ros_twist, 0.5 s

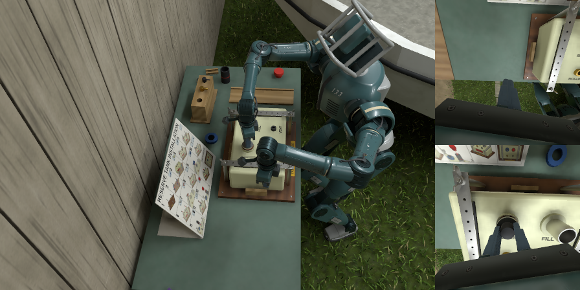R 484 42 187, 0 0 -100, -8 -100 0, 27. L 491 331 291, -1 0 -100, -51 -86 0, 0. Base. Camera 761 1151 1593, -8 -62 -78, -97 22 -8

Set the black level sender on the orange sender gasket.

right_twist: {linear: {x: 0.000, y: -0.001, z: -0.015}, angular: {x: 0.00, y: 0.00, z: 0.00}}
right_gripper: {position: 0.000}
left_twist: {linear: {x: 0.000, y: 0.000, z: 0.000}, angular: {x: 0.00, y: 0.00, z: 0.00}}
left_gripper: {position: 0.000}
cmd_vel: {linear: {x: 0.000, y: 0.000}, angular: {z: 0.000}}
